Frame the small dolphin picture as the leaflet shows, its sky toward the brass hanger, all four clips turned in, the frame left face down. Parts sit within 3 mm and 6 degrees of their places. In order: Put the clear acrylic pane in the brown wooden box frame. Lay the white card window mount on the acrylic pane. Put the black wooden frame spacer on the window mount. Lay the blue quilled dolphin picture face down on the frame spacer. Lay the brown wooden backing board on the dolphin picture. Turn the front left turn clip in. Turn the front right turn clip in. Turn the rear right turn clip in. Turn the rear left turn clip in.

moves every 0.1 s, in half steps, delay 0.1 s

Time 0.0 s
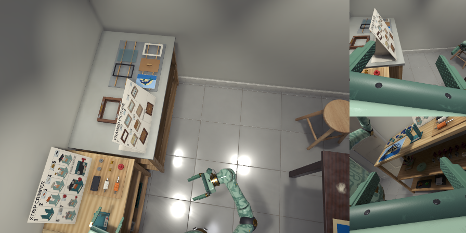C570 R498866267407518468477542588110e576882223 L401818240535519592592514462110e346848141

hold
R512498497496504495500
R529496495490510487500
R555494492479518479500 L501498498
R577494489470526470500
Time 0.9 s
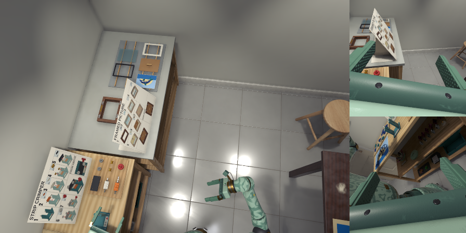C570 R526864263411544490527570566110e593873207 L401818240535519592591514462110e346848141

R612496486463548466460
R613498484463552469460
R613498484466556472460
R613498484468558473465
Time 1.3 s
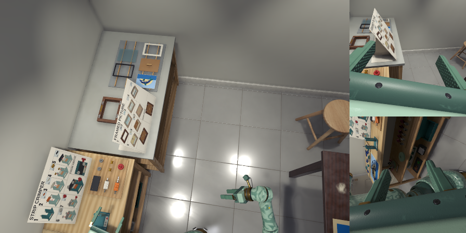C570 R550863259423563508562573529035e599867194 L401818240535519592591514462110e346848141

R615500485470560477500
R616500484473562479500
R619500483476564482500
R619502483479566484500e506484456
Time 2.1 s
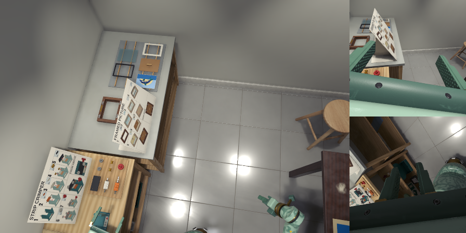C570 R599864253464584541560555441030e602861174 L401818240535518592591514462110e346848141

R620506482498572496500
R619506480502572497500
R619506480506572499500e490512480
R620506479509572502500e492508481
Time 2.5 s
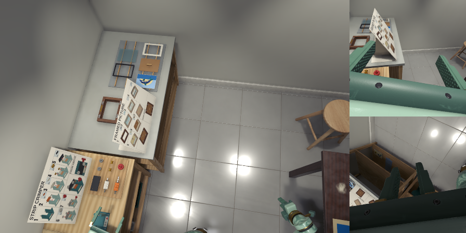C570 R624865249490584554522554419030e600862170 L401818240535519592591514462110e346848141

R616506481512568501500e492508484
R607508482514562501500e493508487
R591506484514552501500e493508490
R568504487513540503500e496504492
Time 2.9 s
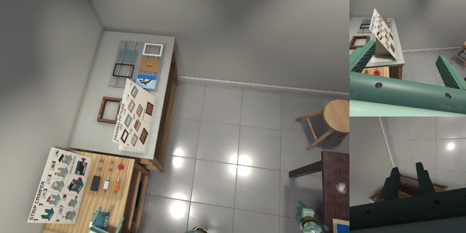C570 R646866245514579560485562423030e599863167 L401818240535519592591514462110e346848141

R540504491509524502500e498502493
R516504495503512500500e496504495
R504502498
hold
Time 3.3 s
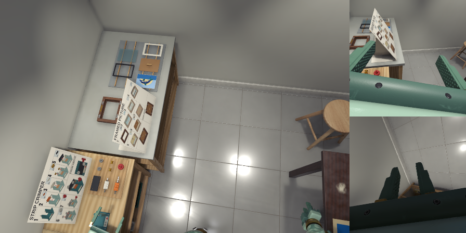C570 R652866244520577561476564427030e599863166 L401818240535519592592514462110e346848141

hold
hold
B500497503
B501494506
B501491508
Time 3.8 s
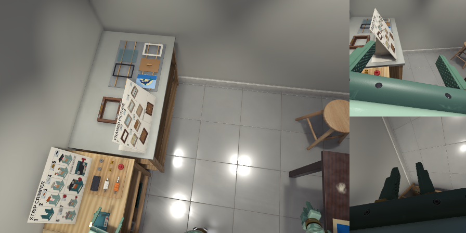C570 R652866246520577561476564427030e600864168 L401818240535518592592514463110e347848140

B501488510
B501485514
B502482517
B502479519
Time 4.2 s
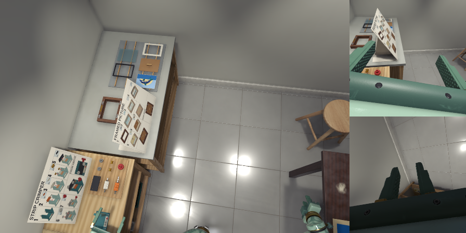C570 R653866256517577562479564426030e604864176 L403818240531518593593514466110e352848138

B503477521
B503474524
B503471527
B504468529
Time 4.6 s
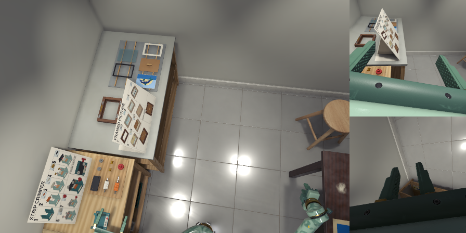C570 R653866273513577563485564425030e610864190 L405818240524519595595514473110e362848135

B504466531
B504463533
B505461536
B505459538
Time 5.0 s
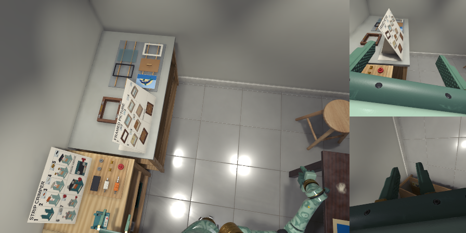C570 R653866298507577564492564424030e618864211 L409818240515519597598514483110e376848131

B505456540
B506454542
B506453544
B506451545
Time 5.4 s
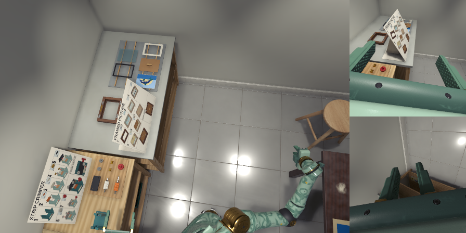C570 R648866329498577564502564423030e624863238 L413818241502519598599514495110e395848129

B507449547
B507447549
B507446550
B508444551
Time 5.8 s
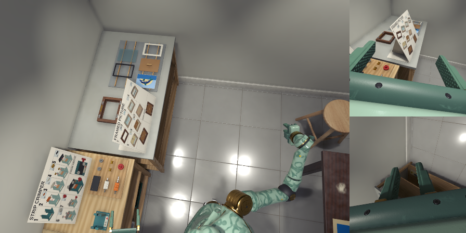C570 R637866364489577563513564424030e627863270 L418818242488519598599514510110e416848129

B508443552
B508442553
B508441554
B508440555
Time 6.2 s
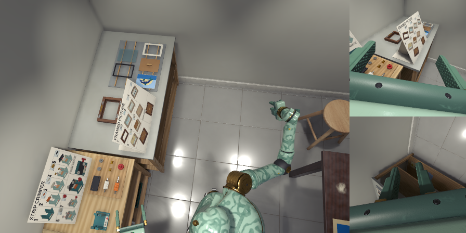C570 R620866399479577561525564427030e625863306 L423818245473519594596514525110e439848133

L500500500 B508439556
B509439556
B509439556
B508439557
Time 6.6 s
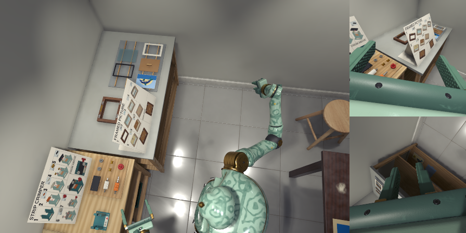C570 R597866434469577556536564432030e617863342 L428818248457519588590514541110e463848140

B508438557
B509438556
B509439556
B509439556
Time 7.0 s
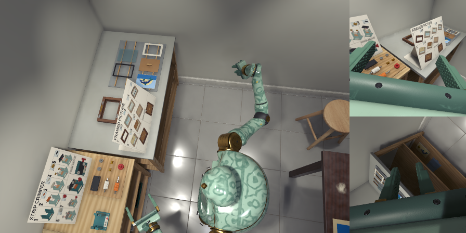C570 R567867464460577550547564440030e603863377 L433818253443519580582514555110e485848152

B508439556
B508440555
B508441554
B508442554
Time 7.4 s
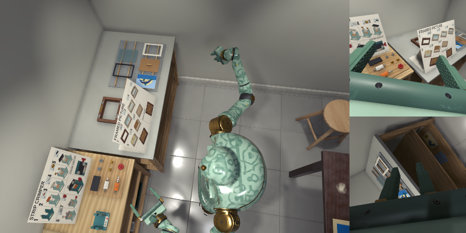C570 R534866488452577543557564448030e583863409 L436818258430519569572514568110e504848167

B508443553
B508444552
B507446550
B507447549
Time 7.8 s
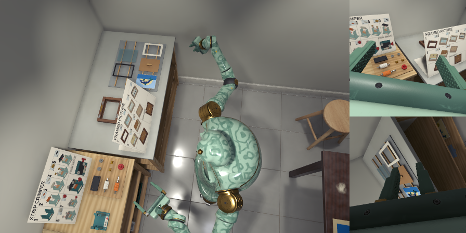C570 R499866506446577535564564458030e560863435 L438818263420519558560514579110e520848183

B507448547
B507450545
B506452544
B506454542
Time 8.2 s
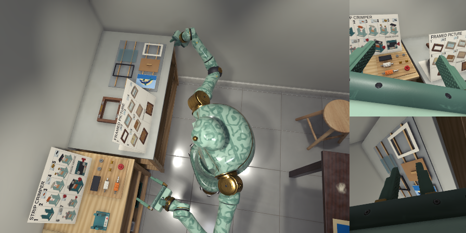C570 R466867516442577527569564467030e537863454 L440818267413519546549514586110e531848200

B506456541
B505458539
B504460536
B504463534
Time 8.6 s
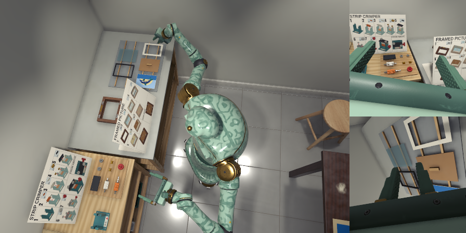C570 R437866522439577520573564475030e515863469 L440818271408519536538514591110e539848216

B504465532
B504468530
B504471527
B503473524
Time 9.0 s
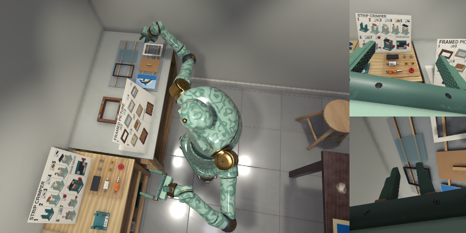C570 R415866524438577515575564482030e497863478 L441818274406519527530514594110e544848228

B502475522
B502478520
B502482517
B502485514
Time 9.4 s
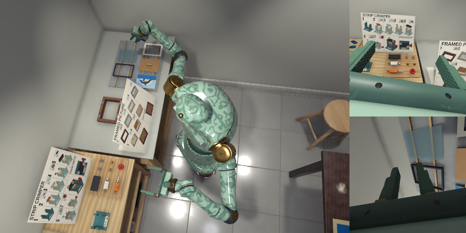C570 R400867524437577511576564487030e485863483 L440818277404519521524514596110e547848236

B502487512
B501490509
B500493506
hold
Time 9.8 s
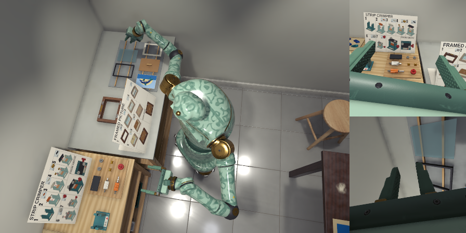C570 R393867524437577509576564489030e479863485 L440818278404519519521514597110e548848241

hold
hold
hold
hold
E495500
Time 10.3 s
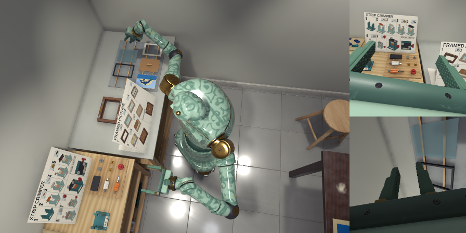C570 R393866524437577509576564489030e478864485 L440818278404519519521514597110e548848241

E478500
E451501
E419501
E389502
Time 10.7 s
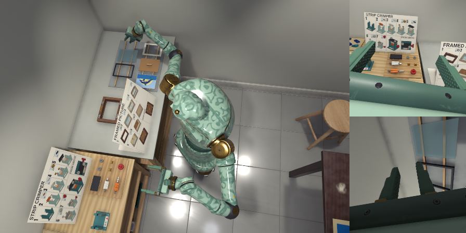C570 R393866524437577509576564489030e478864485 L440818278404519519521514597110e548848241

E365502
E348503
E340503
E342503
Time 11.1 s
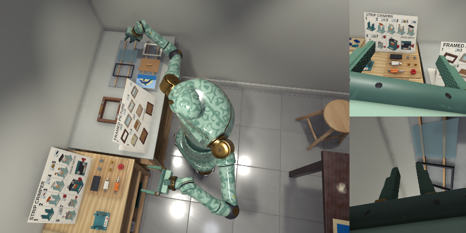C570 R393866524437577509576564489030e478864485 L440818278404519519521514597110e548848241

E352502
E370502
E396502
E428501
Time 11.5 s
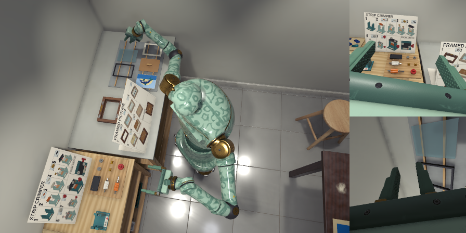C570 R393866524437577509576564489030e478864485 L441818278404519519521514597110e548848241

hold
hold
hold
hold
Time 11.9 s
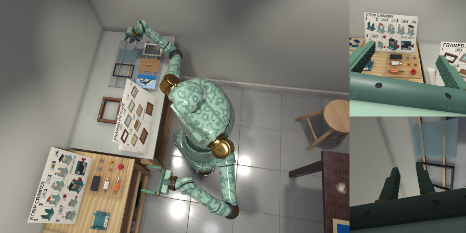C570 R393866524437577509576564489030e478864485 L440818278404519519521514597110e548848241

hold
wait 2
R506516498
R510536497
R513558494e526528481
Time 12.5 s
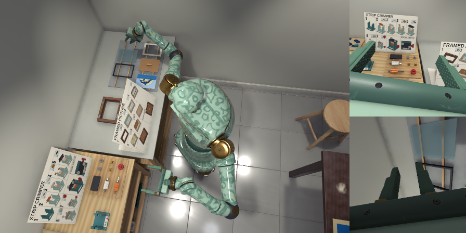C570 R394870523437577509576564489030e480866484 L441818278404519519521514597110e548848241

R517576492e534534475
R519594492500502500500
R519602492
R517598492
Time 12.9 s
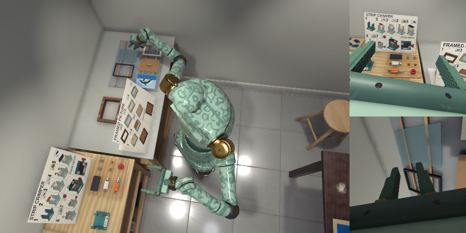C570 R397889522437577510576564488030e486875477 L441818278404519519521514597110e548848241

R513586494
R512566496
R507546497
R504524499
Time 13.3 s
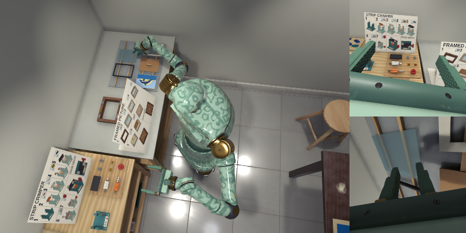C570 R400905521437577510576564488030e488882471 L441818278404519519521514597110e548848241

R502508499
hold
hold
R498504504499502508500
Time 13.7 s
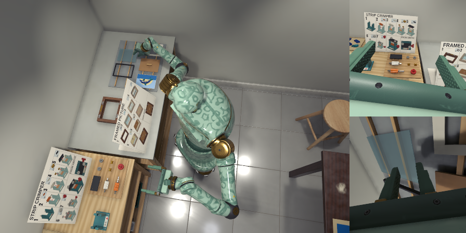C570 R400906521437577510576564488030e488883470 L441818278404519519521514597110e548848241

R496508508501502517500
R497512505502502522500e494536464
R498514501502500522500e494538461
R500514500502500519500
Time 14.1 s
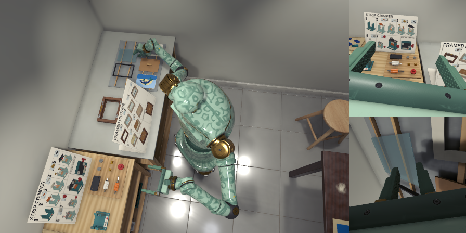C570 R399908522427567512566574488030e487889464 L441818278404519519521514597110e548848241

R500510500504500515500
R498504501
R500504500500500503500
hold
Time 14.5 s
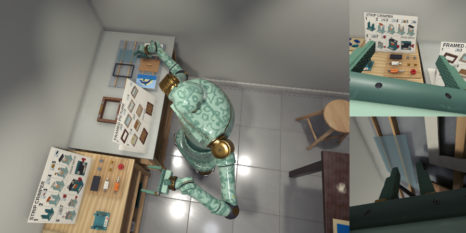C570 R399910522422562512561579489030e487892460 L441818278404519519521514597110e548848241

hold
hold
R500502500
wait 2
R500496500501500504500
R498488501502500512500
R494484502503500516500
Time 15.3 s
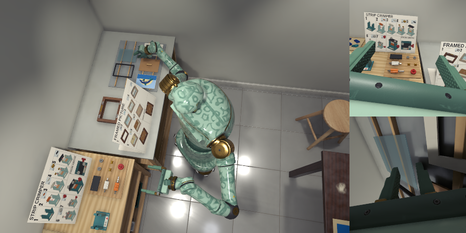C570 R399910522421560513559580489030e487893459 L440818278404519519521514597110e548848241

R487486503504502517500
R478492505502502512500
R473496504
R471496505
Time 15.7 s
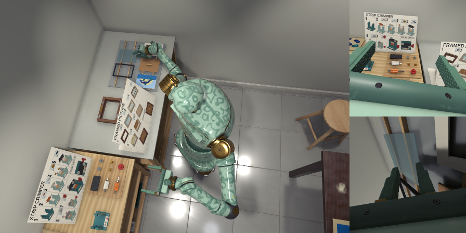C570 R395907522416552514551586490030e483895458 L441818278404519519521514597110e548848241

R471496505
R473498504
R473498504
R473498504
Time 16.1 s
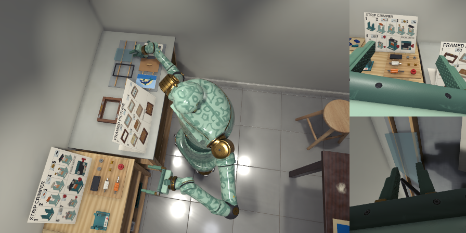C570 R389907523416552514551586490030e479894460 L441818278404519519521514597110e548848241

R473498504
R481500505
R491500502
R503500500500500497500
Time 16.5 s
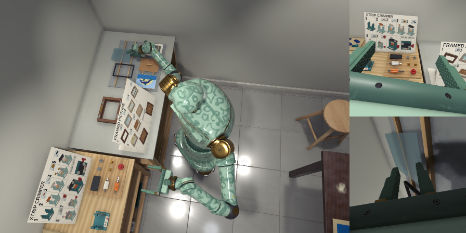C570 R384907524416552514551586490030e475893461 L440818278404519519521514597110e548848241

R510500500499500493500
R509498498
hold
hold
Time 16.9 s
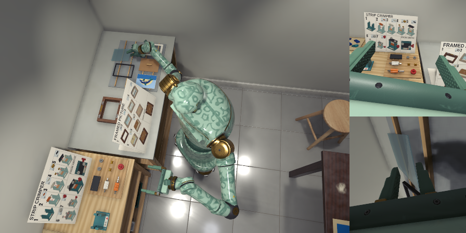C570 R385907524417554514554584490030e477892462 L441818278404519519521514597110e548848241

hold
R498500501
R496502501
R491504502
R488506502
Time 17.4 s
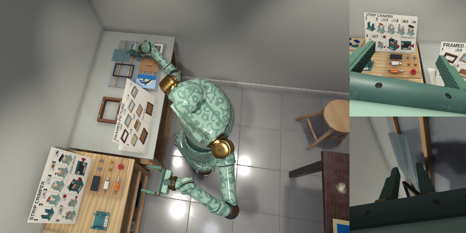C570 R384907524417554514554584490030e476892462 L441818278404519519521514597110e548848241

R487506503501500502500
R487504503500500503500
R488502502500500503500
R491502502
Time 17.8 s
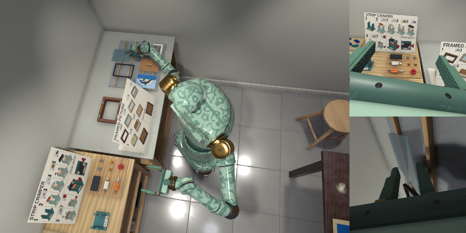C570 R382908525416553514552585490030e473892462 L440818278404519519521514597110e548848241

hold
R498498501
R498492501501500502500
R497488500501500504491
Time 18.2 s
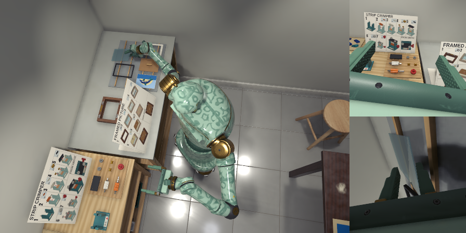C570 R381908525416553514552585490030e472892463 L440818278404519519521514597110e548848241

R499486498501500504500e495504494
R500484500501500504482
R498484501501500504500
R498488501501500504500
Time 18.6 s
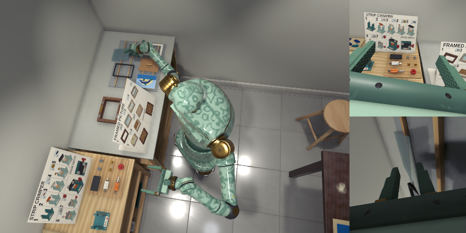C570 R380905525415550514549587491012e472893462 L441818278404519519521514597110e548848241

R498492501
hold
R500498500500500500488
hold
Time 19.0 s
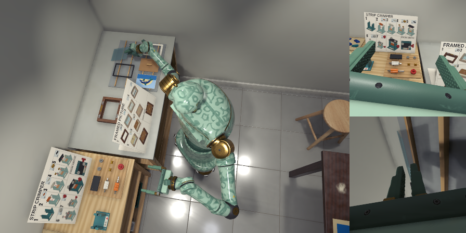C570 R380904525414548515548588491002e472893462 L441818278404519519521514597110e548848241

hold
hold
R504490499
R507470499498500494500
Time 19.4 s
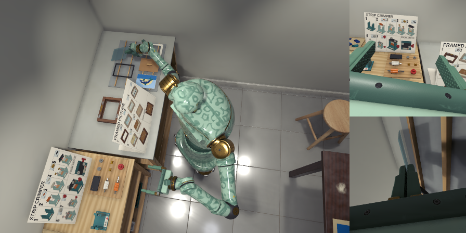C570 R380902525413547515546588491001e472893462 L441818278404519519521514597110e548848241

R512450498497498490500
R511430494500496490500
R505424478501490489500
R498432456503482487500
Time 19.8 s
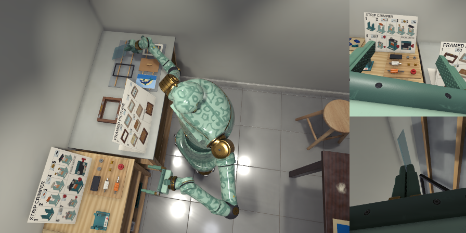C570 R382889523416553512553585492001e476887469 L441818278404519519521514597110e548848241

R487448426506470488500e507468531
R478464399507458487500e502472524
R473476380508450488500e496472524
R470486370508444488500e488474523
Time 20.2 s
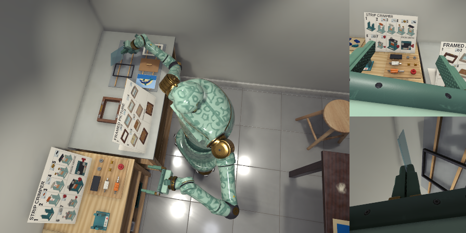C570 R378880503421561492560579513001e476880475 L440818278404519519521514597110e548848241

R470490367508442491500
R469492366508442494500
R472496366506442498500
R472498366506440501500
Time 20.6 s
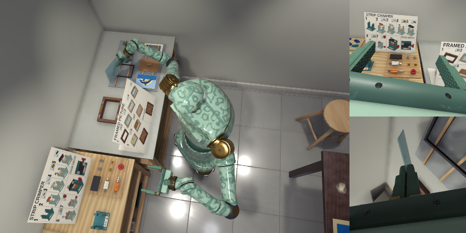C570 R371879475434567466553574542001e470875479 L440818278404519519521514597110e548848241

R472500366503440503500
R473502368501440504500
R473504368499440508500e433494493
R474506369496442511500e429498485
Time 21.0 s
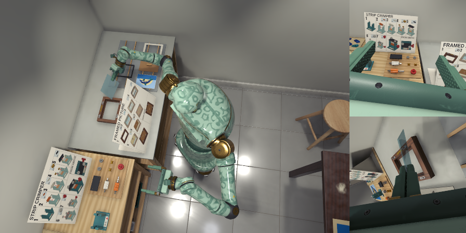C570 R365880446453566441527574561001e458872479 L441818278404519519521514597110e548848241

R475510379493446511500
R478510392493452511500
R484506416495464509500
R489504442495474509500
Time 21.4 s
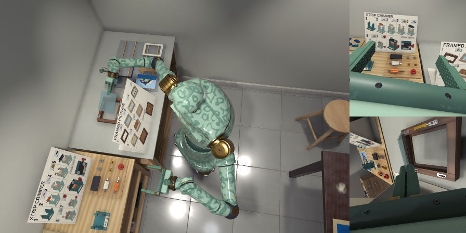C570 R360882423472561426501577563001e444870476 L440818278404519519521514597110e548848241

R493502469
hold
hold
hold
R503508500496498501500
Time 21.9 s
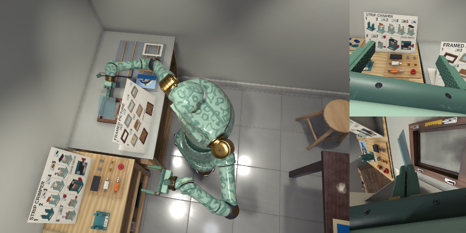C570 R360883420475559423495578562001e442870475 L440818278404519519521514597110e548848241

R503518500493496501500
R503526503491498502500
R503528503490498503500
R503524503491498502500
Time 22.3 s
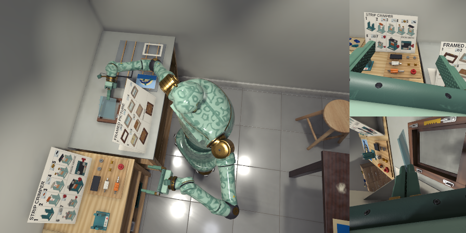C570 R360887420475555420493581558001e444874473 L440818278404519519521514597110e548848241

R503520503493498501500
R506518501
R504518499497500500500
R503518500496500498500
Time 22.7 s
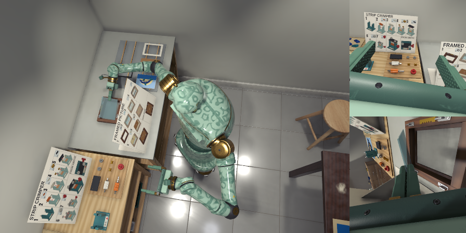C570 R361892420476551417492584554001e445876472 L440818278404519519521514597110e548848241

R500520500495498497500
R496518501497498493500
R493514501497500487500
R490510500497500484500
